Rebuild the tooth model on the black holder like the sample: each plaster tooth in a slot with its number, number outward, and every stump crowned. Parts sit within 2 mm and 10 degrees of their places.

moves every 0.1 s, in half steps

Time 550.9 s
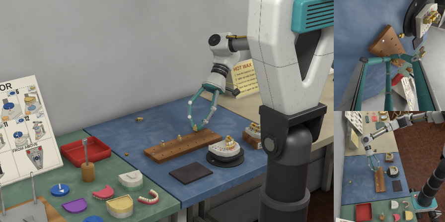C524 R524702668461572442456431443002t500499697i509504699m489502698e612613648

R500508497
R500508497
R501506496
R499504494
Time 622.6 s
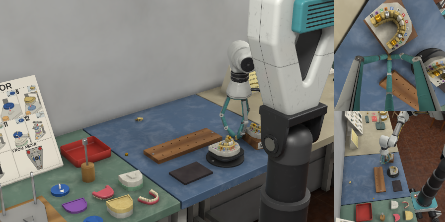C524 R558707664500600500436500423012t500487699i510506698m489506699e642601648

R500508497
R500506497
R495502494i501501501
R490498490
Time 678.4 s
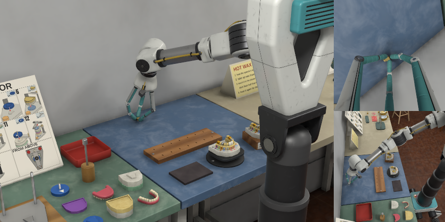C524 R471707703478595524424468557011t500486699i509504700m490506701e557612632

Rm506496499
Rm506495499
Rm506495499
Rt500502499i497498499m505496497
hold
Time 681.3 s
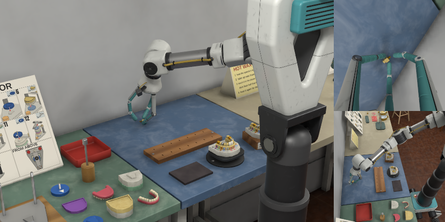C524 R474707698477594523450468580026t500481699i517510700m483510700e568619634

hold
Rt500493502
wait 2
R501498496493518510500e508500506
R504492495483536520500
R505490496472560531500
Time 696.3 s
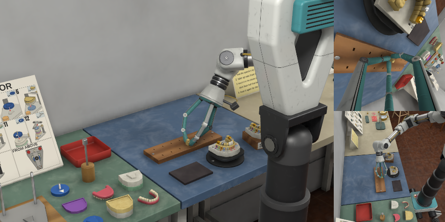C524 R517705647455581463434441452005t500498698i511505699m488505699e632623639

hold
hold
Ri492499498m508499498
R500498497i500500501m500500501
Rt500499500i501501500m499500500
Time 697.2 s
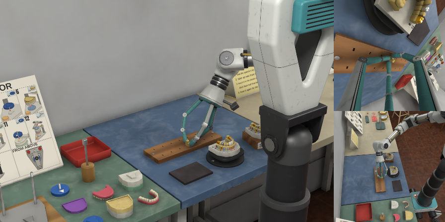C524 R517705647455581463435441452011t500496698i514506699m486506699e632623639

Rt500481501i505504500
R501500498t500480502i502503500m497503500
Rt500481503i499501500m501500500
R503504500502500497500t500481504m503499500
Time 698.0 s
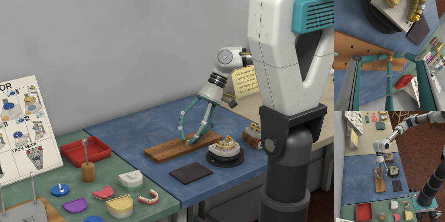C524 R517703647458584466433446450025t500483697i517510699m483510699e631622639

R496498492524500471500t500480505
R494498491527500468500t500481505
R493500490529502464500t500482505
R494500491529502464500t500485504
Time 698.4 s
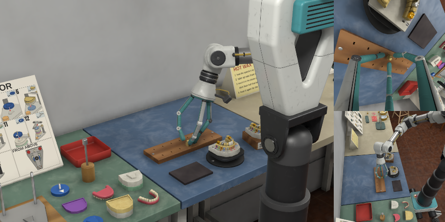C524 R516702646473594478425465444029t500476700i517510699m483510699e624622641

R493504490529502464500
R493504490531500466500t500490502
R493506490531500466500t500493501
R493506492524500471500t500496500
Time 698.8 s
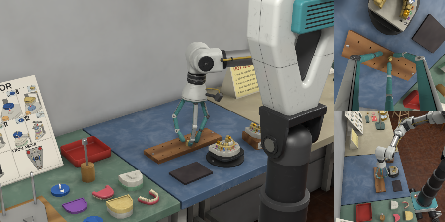C524 R516703646492599494420490441034t500469702i517510699m483510699e613623642

R495504494516500482500t500501500
R498500496t500504499
Rt500506499
Rt500508498
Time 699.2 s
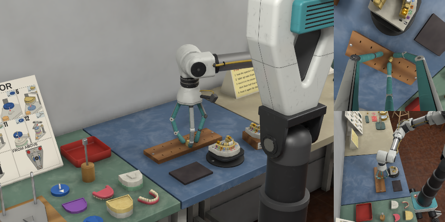C524 R516704646500600500420500440032t500472701i517510699m483510699e608623642

Rt500507498
Rt500505499
hold
hold
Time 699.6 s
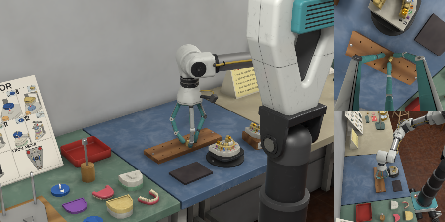C524 R516704646500600500420500440027t500480700i517510699m483510699e607623642

hold
R500500497t500502500i498499500m501500501
R500502497t500504499i496498499m503498500
Rt500508497i491494497m509495497
Rt500504500i497498500m503498500
Rt500502501i502502501m498501501
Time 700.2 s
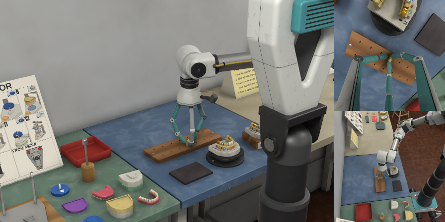C524 R516704646500600500420500440015t500487698i513506698m487507698e607623642

Rt500501501
Rt500504500
Rt500504500
Rt500504500
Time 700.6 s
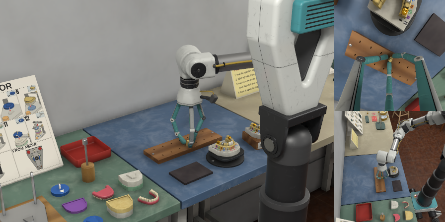C524 R516704646500600500420500440017t500490699i515509699m485508699e607623642

Rt500504500
Rt500504500
Rt500504500
Rt500501500i498499500m502499500
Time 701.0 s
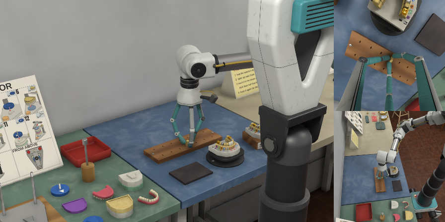C524 R516704646500600500420500440013t500495699i515509699m485508699e607623642

Rt500504498i493495498m508496498
Rt500507497i489493496m511494496
Ri491495497
Rt500506498i491496497m509495497
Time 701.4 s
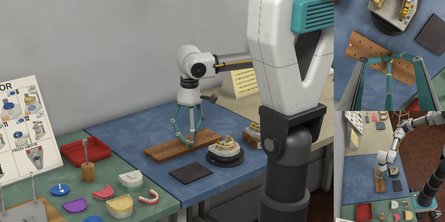C524 R516704646500600500420500440006t500497698i512506698m488505698e607623642

Rm509497497
Ri491497497
hold
hold
R500494497
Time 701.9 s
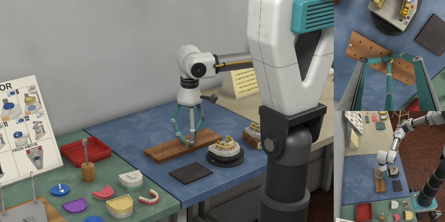C524 R516704646500600500420500440006t500498698i512506698m488506698e608623642

R500488497
R500480497
R500472497
R504468495500488500500
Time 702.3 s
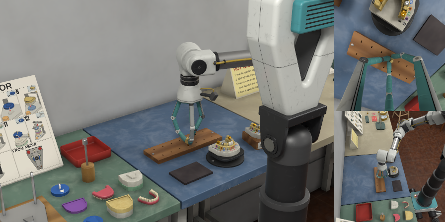C524 R516701646500600500420500440006t500498698i512506698m488506698e608623642

R509464492498470499500
R519462484498446499500i490498497m509496497
R528464479497426498500
R536468472497410498500
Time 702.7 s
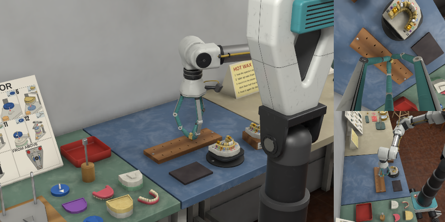C524 R520696644501600499442500418006t500498698i511507698m488505698e610619645

R537470470497404498500e529458524
R541474468497400498500e532458524
R541474468494400498500t500504499i491495497m510497497
R541476468494400498500
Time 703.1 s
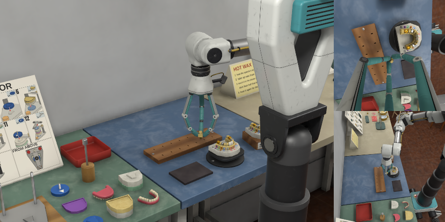C524 R525692639502600499488499401006t500498698i511507699m488505699e615612649

R541478468493400500500
R540482470493402500500
R538488473493406500500
R531498476494420501500m511498497
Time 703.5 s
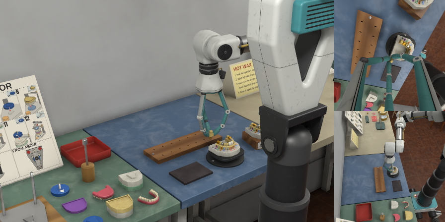C524 R533689634504600496548495413006t500498698i511507699m488506699e620607651

R522508481496438499500
R512510487497462500500
hold
R501500496500492500500i489497497m510496497
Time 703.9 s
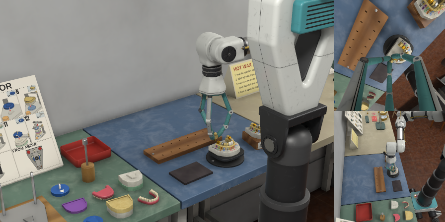C524 R535691632504600496566494425006t500499698i512507699m488507699e621606651

hold
R500498497
hold
hold
R498508499496500495500
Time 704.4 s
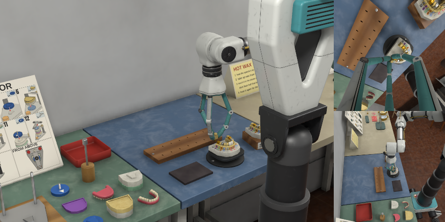C524 R535691632505600496567494426006t500499698i511507699m488507699e621606651

R497516500492500491500i489497496
R497520500
R500516500t500503499m511496496
R504510495
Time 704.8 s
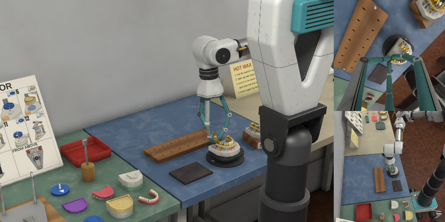C524 R535694633508599492567488426006t500499698i511507699m488507699e619607651

R505506494
R502504494
R501504496
hold
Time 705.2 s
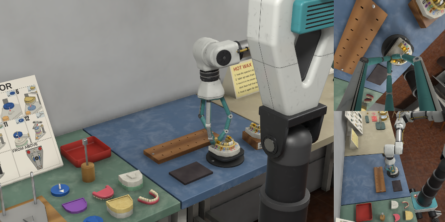C524 R536695632508599492567488426006t500498698i511507699m488506699e619608651

R500502497
hold
R500500497i489496496
Rm511497496
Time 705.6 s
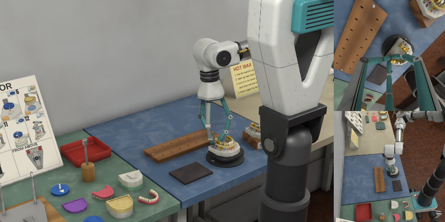C524 R536696632508599492567488426006t500498698i511507699m488506699e619608651

hold
hold
Rt500502499
R500502497
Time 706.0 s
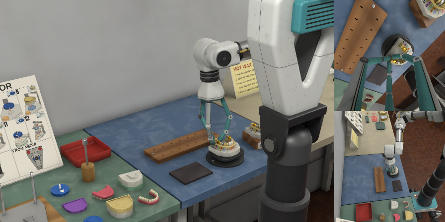C524 R536696632508599492567488426006t500498698i511507699m488506699e619608651

R500504497
R500506497i489497496
R500504497
R500504497
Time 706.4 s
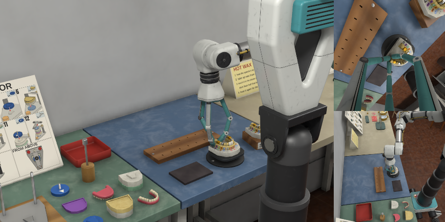C524 R536697632508599492567488426006t500498698i511507699m488506699e619608651

R500504497
hold
hold
hold
Ri491498497m508498497
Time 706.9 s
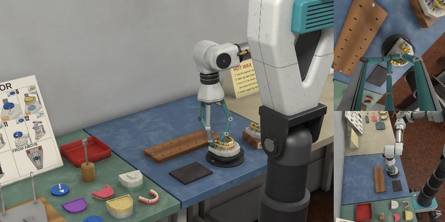C524 R536697632508599492567489426006t500498698i511507699m488506699e619609650

Rt500501500i497499499m503499499
Rt500499500i501500500m499500500
Rt500498500i501501500m499501500
Rt500497500i501501500m499501500
